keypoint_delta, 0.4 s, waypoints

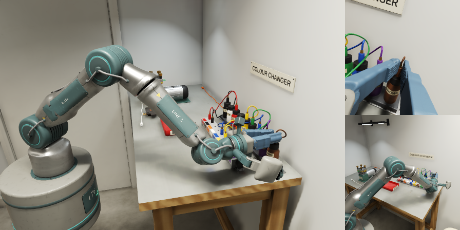R 316 388 703, 94 2 35, 35 -1 -94, 8. Base. Camera 506, -2 39 92, 100 4 0

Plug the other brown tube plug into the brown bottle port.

R499498500496502514506502485 B500500500
